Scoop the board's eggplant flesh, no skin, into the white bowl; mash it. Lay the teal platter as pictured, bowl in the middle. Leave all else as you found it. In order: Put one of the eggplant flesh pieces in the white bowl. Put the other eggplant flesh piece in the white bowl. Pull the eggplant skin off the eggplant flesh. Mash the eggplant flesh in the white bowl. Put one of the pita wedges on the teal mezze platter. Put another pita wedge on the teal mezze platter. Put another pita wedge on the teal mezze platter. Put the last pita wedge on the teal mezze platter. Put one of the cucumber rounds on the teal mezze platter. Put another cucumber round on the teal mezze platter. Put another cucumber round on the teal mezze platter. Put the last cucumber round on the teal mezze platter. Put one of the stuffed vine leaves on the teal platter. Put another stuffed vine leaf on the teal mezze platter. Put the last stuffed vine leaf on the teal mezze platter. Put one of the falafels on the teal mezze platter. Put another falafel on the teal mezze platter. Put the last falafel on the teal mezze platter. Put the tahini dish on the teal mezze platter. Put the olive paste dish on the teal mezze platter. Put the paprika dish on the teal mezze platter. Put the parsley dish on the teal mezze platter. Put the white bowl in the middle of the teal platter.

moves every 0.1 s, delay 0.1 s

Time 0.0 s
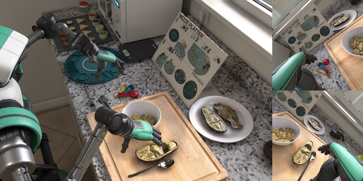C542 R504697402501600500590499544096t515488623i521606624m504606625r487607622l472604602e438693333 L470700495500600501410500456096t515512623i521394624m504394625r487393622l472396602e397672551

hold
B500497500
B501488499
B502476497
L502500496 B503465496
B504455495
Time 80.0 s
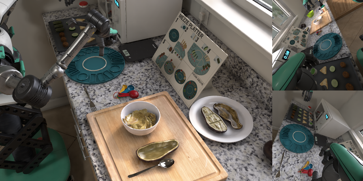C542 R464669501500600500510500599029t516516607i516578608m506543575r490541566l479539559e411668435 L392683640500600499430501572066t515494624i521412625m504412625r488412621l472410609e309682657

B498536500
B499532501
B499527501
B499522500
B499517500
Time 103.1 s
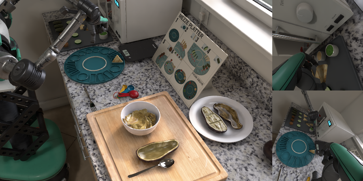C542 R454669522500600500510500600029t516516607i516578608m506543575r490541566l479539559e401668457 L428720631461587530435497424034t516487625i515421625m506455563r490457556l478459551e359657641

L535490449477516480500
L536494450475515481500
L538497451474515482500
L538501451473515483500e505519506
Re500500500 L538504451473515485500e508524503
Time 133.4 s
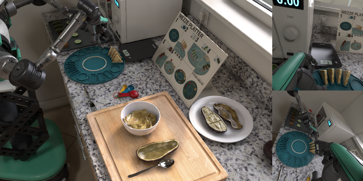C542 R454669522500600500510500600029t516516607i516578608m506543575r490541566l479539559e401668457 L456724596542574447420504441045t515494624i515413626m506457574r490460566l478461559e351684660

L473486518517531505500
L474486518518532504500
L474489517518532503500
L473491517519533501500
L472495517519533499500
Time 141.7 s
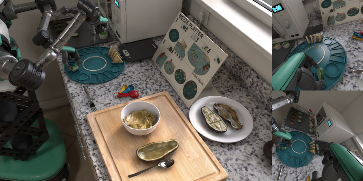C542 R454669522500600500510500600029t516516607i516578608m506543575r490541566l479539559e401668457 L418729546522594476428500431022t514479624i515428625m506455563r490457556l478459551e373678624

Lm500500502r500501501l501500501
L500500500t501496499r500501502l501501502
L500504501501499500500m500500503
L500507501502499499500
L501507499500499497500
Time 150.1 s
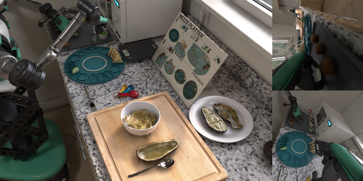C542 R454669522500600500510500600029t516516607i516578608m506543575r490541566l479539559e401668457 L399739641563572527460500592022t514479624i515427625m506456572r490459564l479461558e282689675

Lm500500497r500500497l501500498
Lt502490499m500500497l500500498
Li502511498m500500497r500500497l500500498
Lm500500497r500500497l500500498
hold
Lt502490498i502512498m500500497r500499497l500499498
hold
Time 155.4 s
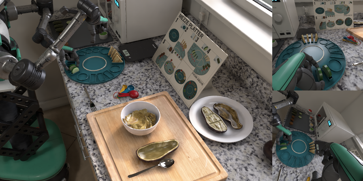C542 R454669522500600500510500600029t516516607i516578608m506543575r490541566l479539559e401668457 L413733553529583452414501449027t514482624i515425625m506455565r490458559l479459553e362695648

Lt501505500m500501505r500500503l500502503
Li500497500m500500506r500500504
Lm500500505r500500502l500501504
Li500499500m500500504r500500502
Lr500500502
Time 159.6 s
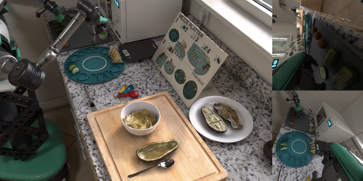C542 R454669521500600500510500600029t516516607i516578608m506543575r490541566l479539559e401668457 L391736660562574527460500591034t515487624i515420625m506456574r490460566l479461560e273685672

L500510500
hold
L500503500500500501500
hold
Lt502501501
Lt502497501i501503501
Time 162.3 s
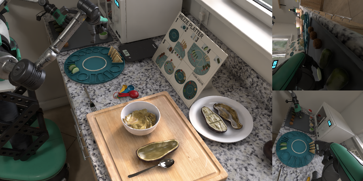C542 R454669522500600500510500600029t516516607i516578608m506543575r490541566l479539559e401669457 L391738660563573527460500591021t515479624i515429626m507456566r490460559l479460554e272686671

L502461483496494504500t500495499i500505499m500499498
L506471468493488507500m500499500r499499501
L509481455490483510500m500500502l500500501
L511487446488479512500i501506499
L512487441487477514500r500500501
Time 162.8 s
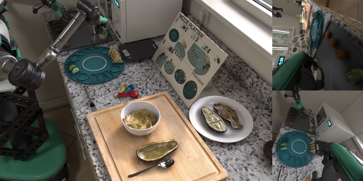C542 R454669522501600500510500600029t516516607i516578608m506543575r490541566l479539559e401668457 L393722648551581530446503584023t515480624i515428625m507456565r490458558l478459552e276685673

L512488438486476514500t501493499i501507499e568504510
L512488437485475513500t501492499i501508499
L512490437485475512500t501491498i501509498m500499499r500499499l501500499
L512492436483475511500t500489498i501510498m500499498r500499498
L511494436482475509500t500488498i501511498l500499498
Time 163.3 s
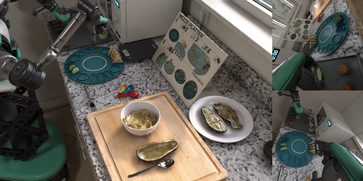C542 R454669522501600500510500600029t516516607i516578608m506543575r490541566l479539559e401668457 L400717618520595523415505553022t515479624i515428626m507456566r490458559l478459553e310687678

L510496437481475507500i501512498m500500498r500499498e564496475
L510499437480475505500t501488498e558497470
L509501437480474504500e553500468
L509502438480474503500
L509503438480475502500
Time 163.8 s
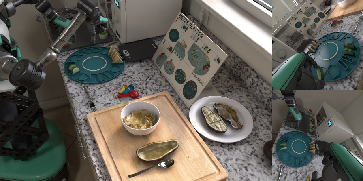C542 R454669522501600500510500600029t516516607i516578608m506543575r490541566l479539559e401668457 L406716584505600494401505509022t514479624i515429626m507455563r490457556l478458551e344686666

L508508445482478501500
L505517458486483501500
L503526475491489501500
L501529490e503514494
L500524499t501492499i501508498e498509501
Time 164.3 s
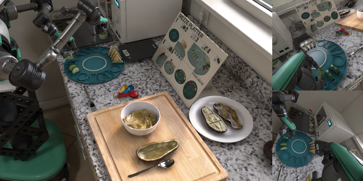C542 R454669521500600500510500600029t516516607i516578608m506543575r490541566l479539559e401668457 L410722559509595470403501474022t514479624i515429626m507455563r490457556l478458551e361693649

L499513501t501495500i501505499m500500501r500500501l501500501
Lm500500502r500501502l501501502
Lm500500503
Lt500494499r500501502l500501502
L500501501
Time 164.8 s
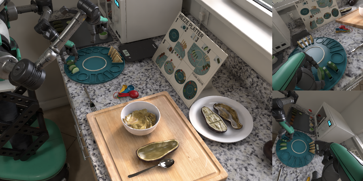C542 R454669522500600500510500600029t516516607i516578608m506543575r490541566l479539559e401668457 L410729559509595469404501473023t515480625i515428625m507455565r490458558l479459552e360695650

L500505502501499500500
L500508502499499500500
L500507500496500499500
L500505500491500498500
L499504502487500496500
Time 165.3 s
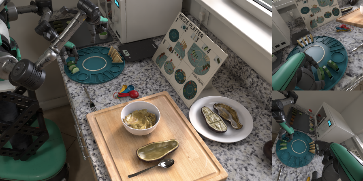C542 R454669522500600500510500600029t516516607i516578608m506543575r490541566l479539559e401668457 L410731559510594467404501473023t514480625i515428625m507455566r490458559l478459554e359697651

L499504505485500496500
L499505507486500496500
L499504505489500497500
hold
hold
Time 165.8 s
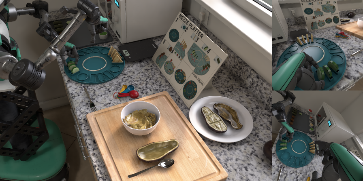C542 R454669522500600500510500600029t516516607i516578608m506543575r490541566l479539559e401668457 L410733560516584447404501473023t514480625i515428625m507455566r490458559l478459554e349706659

L500500500
hold
Lt500497500i500503500
Lt500501500i500501500
Li500499500
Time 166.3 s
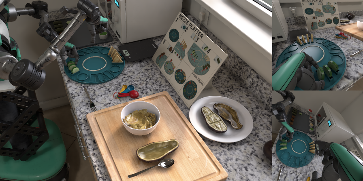C542 R454669522500600500510500600029t516516607i516578608m506543575r490541566l479539559e401668457 L410733560516583446404501472024t514480625i515428626m507455566r490458559l478459554e348706659

Lt500502500i500498500
Lt500502500i500497500
Lt500503500i500497500
Lt500506500i500493500m500501503r500500502l500500502
Lt501505500m500501505r500502503l500501504
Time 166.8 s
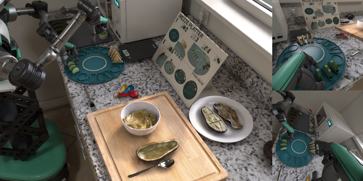C542 R454669522500600500510500600029t516516607i516578608m506543575r490541566l479539559e401668457 L410733560516583446404501472029t514484625i515424626m507455566r490458559l478459554e348706659

Lt501503500m500500506r500502504
Lm500500505r500502503l501501503
Lr500500502l501501502
Lr500500502l501500501
Lm500500501l500500501
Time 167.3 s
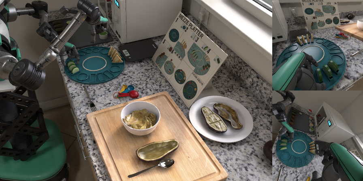C542 R454669522500600500510500600029t516516607i516578608m506543575r490541566l479539559e401668457 L410733560516583446404501472035t515488625i515419626m507456573r490460564l479461558e348706659

Lr500500502l500500501
L499492502e500493502
L498479506e500486505
L497469516501503500500e492480513
L495469530504508500500e478477523
L493474546508514499500
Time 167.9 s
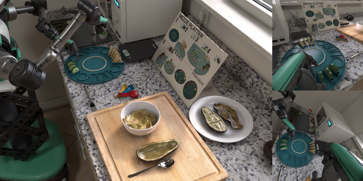C542 R454669521500600500510500600029t516516607i516578608m506543575r490541566l479539559e401669457 L409726563515583447404501474035t515488625i515419626m507456574r490460566l479461559e347702662

L491483557511519499500
L490489562513521499500
L491491563513522498500
L490493563513522498500
L490494563514522498500
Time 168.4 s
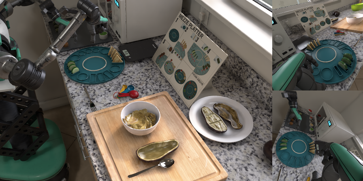C542 R454669522500600500510500600029t516516607i516578608m506543575r490541566l479539559e401668457 L404718591502592461400505505035t515488625i515419626m507456574r490460566l479461560e323692675

L489495563514523498500
L489497563513523497500
L489499564512522495500
L489502564512522494500e469495502
L488504564511522493500
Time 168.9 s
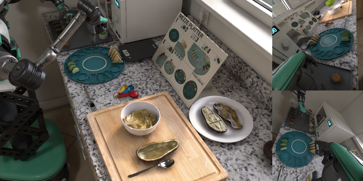C542 R454669522500600500510500600029t516516607i516578608m506543575r490541566l479539559e401668457 L397716624496599484410504544035t515488625i515419626m507456574r490460566l479461560e303690678

L488506563511522491500
L488507563511522490500
L487508563510523490500
L487508563510523490500
L488509563510522490500
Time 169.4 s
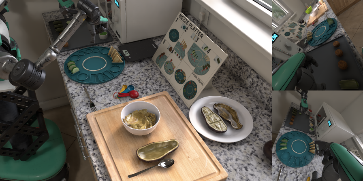C542 R454669522500600500510500600029t516516607i516578608m506543575r490541566l479539559e401668457 L390719657509600502435505576035t515488625i515419626m507456574r490460566l479461560e291688677

L490513554509519492500
L493521538506513495500
L496521520504507497500
L498512507502503499500
hold
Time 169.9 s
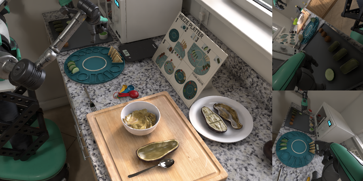C542 R454669522500600500510500600029t516516607i516578608m506543575r490541566l479539559e401669457 L385727681522597509459501591035t515488625i515419626m507456574r490460566l479461560e289689677

hold
hold
hold
L498504499504500490500
L495509497509500481500
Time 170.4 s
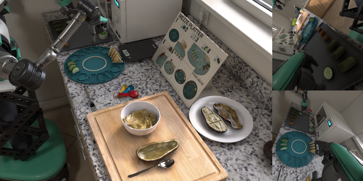C542 R454669522500600500510500600029t516516607i516578608m506543575r490541566l479539559e401668457 L385728681522597509459500591035t515488625i515419626m507456574r490460566l479461560e289689677

L492511497511500476500
L493512496510500475500
L494516497508500478500e467490487
L496519498507500482500e476493489
L498519499504500489500e487497494
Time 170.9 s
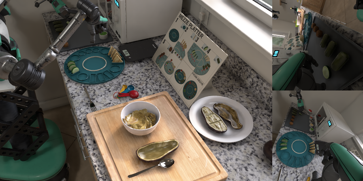C542 R454669521500600500510500600029t516516607i516578608m506543575r490541566l479539559e401668457 L384733679555580524460500591035t515488625i515419626m507456574r490460566l479461560e270683671

L498519500e498501499
L500511500
L500504500
Lt502500500
L500503500500500501500
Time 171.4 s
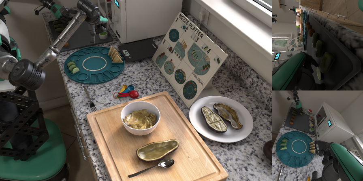C542 R454669521500600500510500600029t516516607i516578608m506543575r490541566l479539559e401668457 L383739679563573527460501591035t513488625i514419626m507456574r490460566l479461560e268683669

Lt503499500i502501500
hold
Lt503497500i502503500
L500502500t502495500i501505500
hold
Li501505500
Lt502496500i501505500
Lt502496500i501505500
Lt502496500i501506500
Lt502495500i501506500
Li501506500
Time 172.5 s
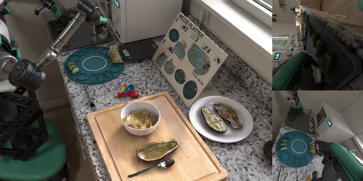C542 R454669521500600500510500600029t516516607i516578608m506543575r490541566l479539559e401668457 L384739679563573528459500591029t513483624i514423625m507456574r490460566l479461560e268683669

Lt502495500i501506500
Lt502495500i501507500
Li501507500
Lt501498499i501504499
Lt502494499i502508498m500500499r500499499l500500499
Lt502489498i502512497m500500497r500500497l501500497
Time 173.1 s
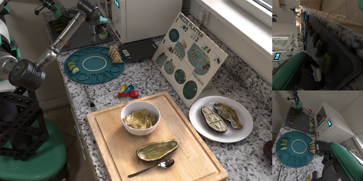C542 R454669521500600500510500600029t516516607i516578608m506543575r490541566l479539559e401668457 L384739679563573527460500591024t513480624i514426626m507456574r490460566l479461560e268683669

Lt502488498i502513498
Lm500500497r500500497
Lm500500497r500500497l501500497
L500500500m500500497r500500497
L500488500
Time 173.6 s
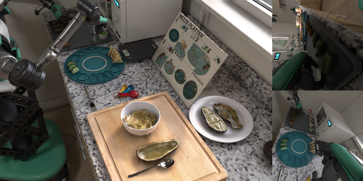C542 R454669521500600500510500600029t516516607i516578608m506543575r490541566l479539559e401668457 L384739679563573527460500591022t513478624i514428625m507456570r490460562l479461555e268683669

L501473499m500500497r500500497l500500498
L502462493499498501500t501492499i501508499m500500497l500500498
L503461484497495503500t501495499i501505499m500500497r499499498l500499499
L507470465494490508500r499498500
L512480447491485512500m499500500l500499500
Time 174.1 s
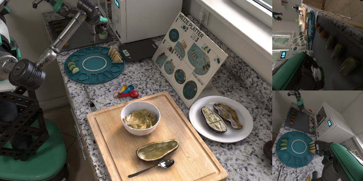C542 R454669522500600500510500600029t516516607i516578608m506543575r490541566l479539559e401668457 L384725675559576528455501589022t515479624i515428625m507456565r490460558l479460553e266681668

L515486437489483513500m500500501l500499501
L515488436488482513500t500494499
L514489436487481513500t500493499i501507499
L514489437487481513500t500492499i501508499m500499499r500499499l500500499
L514490437487481512500t500490499i501509499m500499498r500499498l500500498e566524510
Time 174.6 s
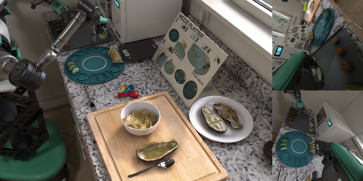C542 R454669522500600500510500600029t516516607i516578608m506543575r490541566l479539559e401668457 L392719644531592526429504571022t515479624i515428625m507456566r490459559l478459554e280686675

L514492437487481512500t501489498i501510498l500499498e571518504
L514494436486481511500t501488498i501512498m500500498r500499498e570513498
L513496437485481509500
L513498437484482507500l500500499
L512499438483482506500
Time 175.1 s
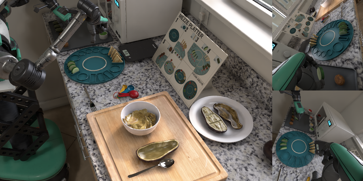C542 R454669522500600500510500600029t516516607i516578608m506543575r490541566l479539559e401668457 L399716611508599508410504543022t514478624i515428626m507455563r490457557l478458552e315695677

L512500438482481506500
L512501438482481505500
L512502438483481505500e547507469
L511504441484482505500e542507467
L508512452487485504500e530511472
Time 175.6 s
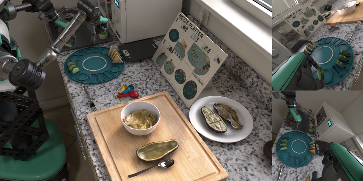C542 R454669522500600500510500600029t516516607i516578608m506543575r490541566l479539559e401668457 L406716579501598479401503510022t514478624i515428626m507455563r490457556l478458551e343700665

L506522467490490502500e516517481
L503528484494494501500e503517492
L501529495
L499519500t500491498i501510498r500500499
Lt500494499i501506499
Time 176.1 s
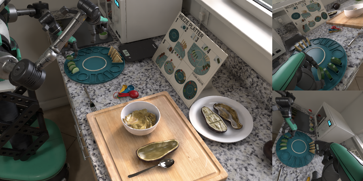C542 R454669522500600500510500600029t516516607i516578608m506543575r490541566l479539559e401668457 L409728566501595467400500496022t514478624i515428626m507455563r490457556l478458551e351706657

Lt500496499i501505499m500500501r500500501l501500501
Lm500500502r500501502l501501502
L500500501m500500503r500501503
L500504501501500500500t501494499l501501502
L499508501
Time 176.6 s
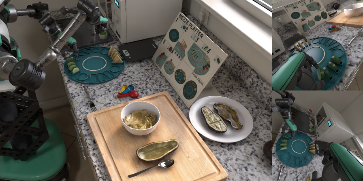C542 R454669522500600500510500600029t516516607i516578608m506543575r490541566l479539559e401668457 L409728566502595467400501496023t514480624i515428625m507455565r490458558l478459552e350707657

L499508500498500499500
L500506499493500499500
L500505501489500500500
L500504504486500500500
L500505507485500500500
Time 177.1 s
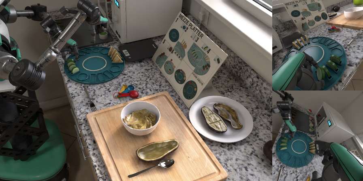C542 R454669522500600500510500600029t516516607i516578608m506543575r490541566l479539559e401668457 L409732566502591458400501496023t514479624i515428625m507455566r490458559l479460553e346711659

L500505506486500500500
L500503504491500500500
hold
hold
hold
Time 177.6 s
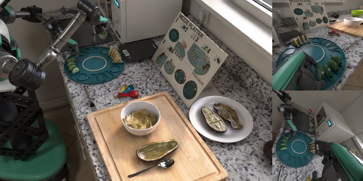C542 R454669522500600500510500600029t516516607i516578608m506543575r490541566l479539559e401668457 L409733568503583444400501496023t514479624i515428625m507455566r490458559l479460553e337716663

Lt500497500i500502500
Lt500501500i500501500
Li500499500
Lt500502500i500498500
Lt500502500i500497500
Lt500503500i500497500
Lt500505500i500494500m500501503r500500502l500500502
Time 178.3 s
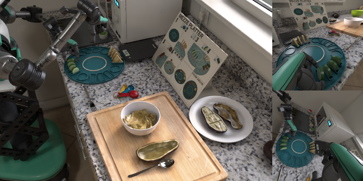C542 R454669522500600500510500600029t516516607i516578608m506543575r490541566l479539559e401668457 L409733568503583444400501496027t514482624i515425626m507455566r490458559l479460553e337716663

Lt501505500m500501505r500502503
Lm500500506r500502504
Lm500500505r500502503l500500502
Lr500500502
Lr500500502l500500502
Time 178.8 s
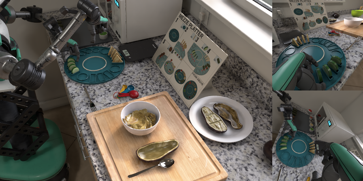C542 R454669522500600500510500600029t516516607i516578608m506543575r490541566l479539559e401668457 L409733568503583444400501496034t515487624i515420626m507456572r490460563l478460556e337716663

Lr500500502l500500502
Lr500500502
Lm500500501
Ll500501501
L500493502
L500481505
L497471515500503500500l501500501
L493468527501508499500
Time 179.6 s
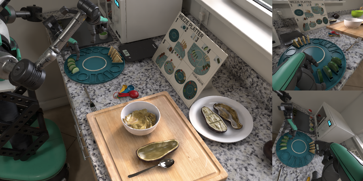C542 R454669522500600500510500600029t516516607i516578608m506543575r490541566l479539559e401668457 L409728569503583444400501496035t515487624i515419626m507456574r490460566l478461559e336713665

L488472541503515499500
L483481552505521499500
L481488559506524498500
L480491560506525498500
L480493560506526498500e466487512
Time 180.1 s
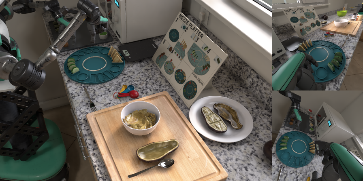C542 R454669522500600500510500600029t516516607i516578608m506543575r490541566l479539559e401668457 L400718593488587452404502527035t515487624i515419626m507456574r490460566l479461560e318704675

L479495560505526498500
L479498560505526497500
L478502560505526497500
L478504560505526497500
L478507560505526496500
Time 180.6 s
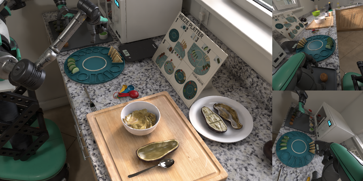C542 R454669522500600500510500600029t516516607i516578608m506543575r490541566l479539559e401668457 L388717624475592469425502566035t515487624i515419626m507456574r490460566l479461560e306700677

L479509560505526496500
L478510559504526496500e495496501
L481514550504522497500
L486521535503515498500
L493522519502509499500
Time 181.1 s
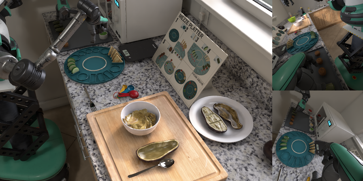C542 R454669522500600500510500600029t516516607i516578608m506543575r490541566l479539559e401668457 L377721650473595485456502590035t515487624i515419626m507456574r490460566l479461560e303699677

L497513508
hold
hold
hold
Lt500495500i500505500
hold
